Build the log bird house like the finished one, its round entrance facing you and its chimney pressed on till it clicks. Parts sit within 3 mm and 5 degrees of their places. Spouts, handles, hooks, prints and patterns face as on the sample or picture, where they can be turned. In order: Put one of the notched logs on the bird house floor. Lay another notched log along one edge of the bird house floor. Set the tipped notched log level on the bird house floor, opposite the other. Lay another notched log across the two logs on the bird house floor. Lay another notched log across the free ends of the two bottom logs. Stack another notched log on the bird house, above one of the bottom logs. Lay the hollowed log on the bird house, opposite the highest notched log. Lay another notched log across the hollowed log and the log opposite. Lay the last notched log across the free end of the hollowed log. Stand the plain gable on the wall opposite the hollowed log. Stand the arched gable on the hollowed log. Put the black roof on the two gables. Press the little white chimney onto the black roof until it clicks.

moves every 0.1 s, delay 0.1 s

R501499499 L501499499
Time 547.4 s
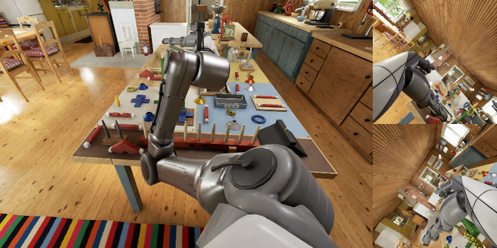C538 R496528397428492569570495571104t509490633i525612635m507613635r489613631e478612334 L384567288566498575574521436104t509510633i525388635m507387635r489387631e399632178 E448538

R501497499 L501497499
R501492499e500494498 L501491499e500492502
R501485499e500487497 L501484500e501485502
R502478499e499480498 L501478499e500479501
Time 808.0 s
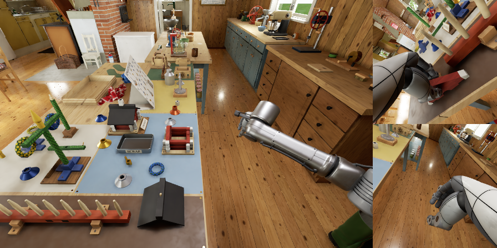C538 R566631401483598512536495593028t515529634i526572635m507573635r489544571e617595298 L314651304474596514499514401013t516464634i526436636m507435635r489456567e369613197 E500538

Lt502478492r500499497
R501498499 L501497499t502478492r500499497
R502489498500501500500 L501488499t502479492r500499497
R506479497 L502476500501501500500t502479492
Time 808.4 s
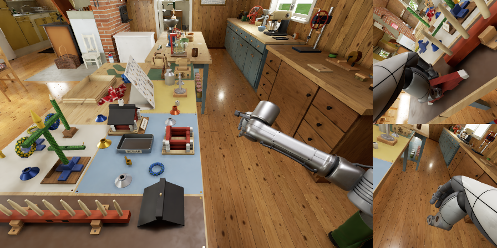C538 R566631401483598512536495593028t515529634i526572635m507573635r489544571e617595298 L314651304474596514499514401013t516464634i526436636m507435635r489455563e369613197 E500538

R515470492499503499500 L505463500501502500500t502479492r500499498e491487499
R524465487498505497500 L509454500500504500500t502479492r500499499e488483499
R531463485497506497500 L515450502500506500500t502479492e486478498
R533465484497507497500 L520451504500508500500t502479493r500499500
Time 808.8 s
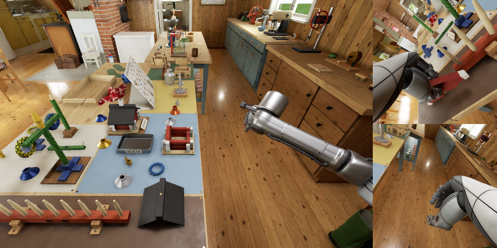C538 R572619398486598512540495591028t515529634i526572635m507573635r489544571e621589298 L316637304474595515496514401013t516464634i526436636m507435635r489454560e365607196 E500538

R532467485497507497500 L523453506500510500500t502479493
R529470486497506497500 L526455507500512500500t502479493
R523477489497505497500e510480497 L531458508500514500500t502478493
R515485492498503498500e507485498 L535462508500516499500t502478493
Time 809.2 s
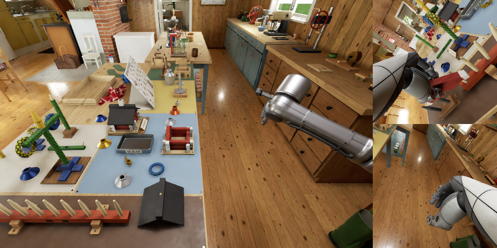C538 R586605392491599509549496587028t515529634i526572635m507573635r489544571e628580295 L325616307476595519481514403013t516465634i526436636m507435635r489453560e359597195 E500538

R508492496e503494499 L537466509500518499500t502478492
R503497498 L538467510500518500500t502478492
L539468511500518500500t502478492
L539468510500518499500t501478492
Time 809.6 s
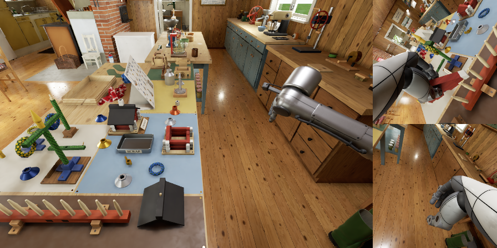C538 R589601390493599508551497586028t515529634i526572635m507573635r489544571e631576294 L341601311481595524457514411013t516464634i526436636m507435635r489453560e354588199 E500538

L538468510500518499500t501478492
L539468510500518499500t501478492
L539468510500518499500t501478492
L538470510500518499500t501479492
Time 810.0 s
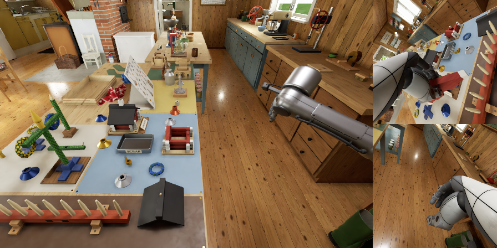C538 R589601390493599508551497586028t515529634i526572635m507573635r489544571e631576294 L359587316488595528435514425013t516464634i526436636m507435635r489453560e349580207 E500538

L538476510500518499500t501479492
L538483510500518500500t501479492
L539492511500518500500t501479492
L539499511500517499500t501479493
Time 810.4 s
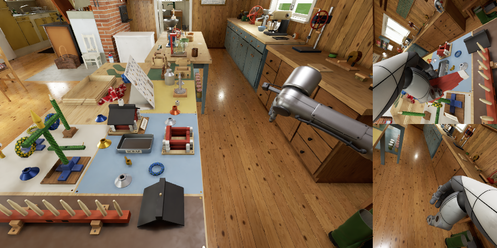C538 R589601390493599508551497586028t515529634i526572635m507573635r489544571e630576294 L375577321496596529417513445013t516464634i526436636m507435635r489453560e345572218 E500538

L538505511500517499500t501479493
L538509511501518499500t501479493e497485523
L539511511501518499500t501478493e498481525
L538511511500518499500t501478493e499482530
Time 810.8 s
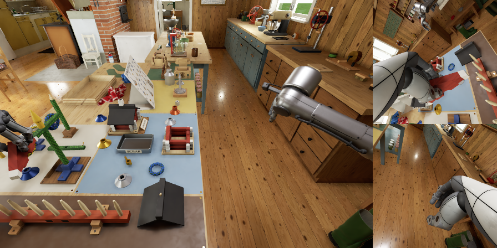C538 R589601390493599508551497586028t515529634i526572635m507573635r489544571e630576293 L392579326503596529406513469013t516465634i526436636m507435635r489453560e344565228 E500538

L536510510500517499500t501478492e500485531
L533510509501515499500t501478492
L526507507501512499500t501478492
L517504504501508499500t501478492
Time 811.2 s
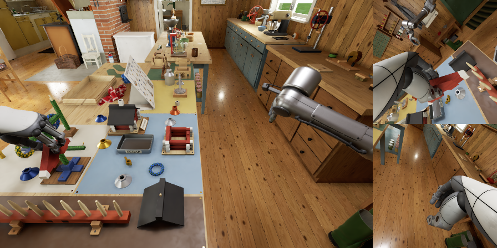C538 R589602390493599508551497586028t515529634i526572635m507573635r489544571e630576293 L408585330510596527401513494013t516464634i526436636m507435635r489453560e344558240 E500538

L509501502t501479492
L503500500500501499500t501479492i498513495
Lt501479492
Lt501478493m500508497
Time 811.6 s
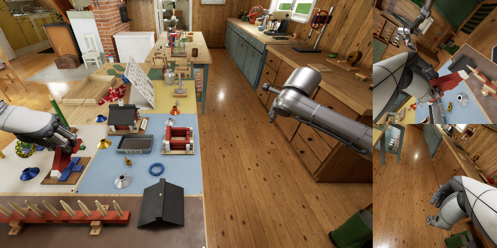C538 R589602390493599508551497586028t515529634i526572635m507573635r489544571e631576293 L413587332513596526401513501013t516464634i526436636m507435635r489453560e344560246 E500538

Lt501478493
Lt501478493
R501499499 Lt501478492
R502500499 Lt501478492
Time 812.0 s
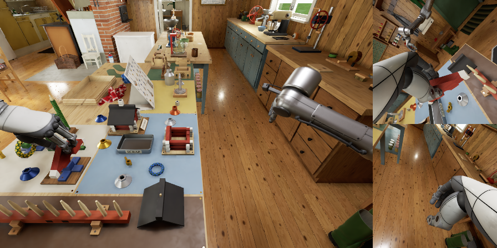C538 R589602390493599508551497586028t515529634i526572635m507573635r489544571e631576293 L413587332513596526401514501013t516465635i526437636m507435635r489453560e344560246 E500538

Lt501478492
Lt501478492
Lt501478492
Lt501478492
Lt501478492 B500499501
Lt501478492 B499496506
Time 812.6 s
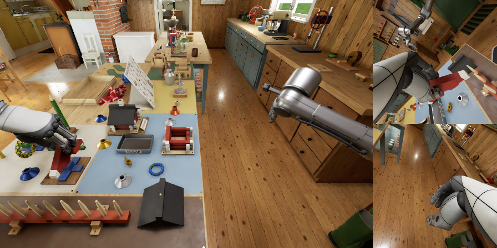C538 R590602390493599508551497586028t515529634i526572635m507573635r489544571e631576293 L413587332514596526401514501013t516465634i526437636m507435635r489453560e344560246 E500538

Lt501478492 B498491513
R501499498 Lt501478492 B497485520
Lt501478492 B495481526
Lt501478492 B494476533
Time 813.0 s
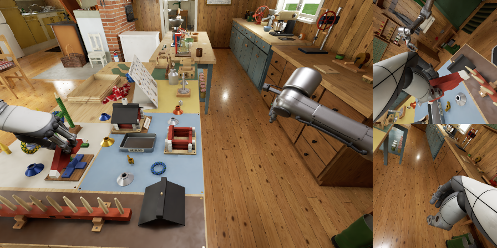C538 R590602390493599508551497586028t515529634i526572635m507573635r489544571e631576293 L413587332514596526401514501013t516465634i526437636m507435635r489453560e345560246 E500538

Lt501478492 B494472540
Lt501478492 B494468546
L501499499t501478492 B493464550
Lt501478492 B492460556
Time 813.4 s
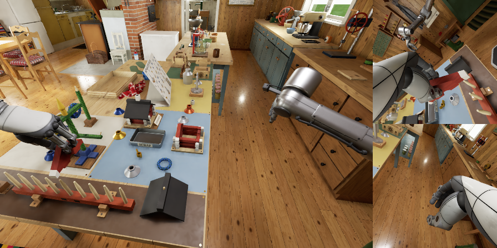C538 R590602390493599508551497586028t515529634i526572635m507573635r489544571e631576293 L413587332514596526401514501013t516465634i526437636m507435635r489453560e345560246 E500538

Lt501478492 B491456561
Lt501478492 B491453565
Lt501478492 B491450569
Lt501478492 B490448573
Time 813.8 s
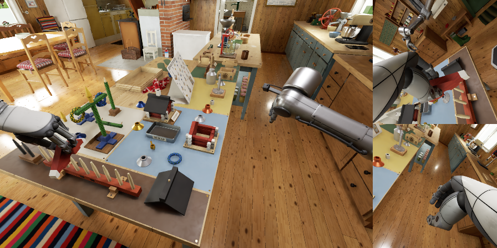C538 R590602390493599508551497586028t515529634i526572635m507573635r489544571e631576293 L413587332514596526401514501013t516465634i526437636m507435635r489453560e345560246 E500538

Lt501478492 B490445576
Lt501478492 B490444579
Lt501478492 B490442581
Lt501478492 B490441582
